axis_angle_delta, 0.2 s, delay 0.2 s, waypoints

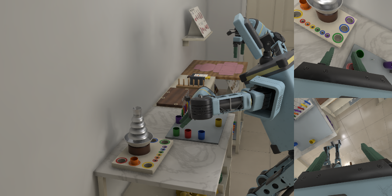R 387 -302 1196, 0 1 -100, 0 -100 -1, 110. L 454 332 925, 55 36 -75, 55 -84 -1, 54. Base. Camera -383 1779 1676, 56 -76 -34, -81 -58 -4

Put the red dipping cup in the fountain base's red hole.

right position: 0.0 0.0 0.1; rotation: -0.79 -0.61 -0.05 0.4
left position: -0.9 -7.5 -2.2; rotation: 0.33 -0.42 0.85 3.0
base: 0.0 0.0 0.0
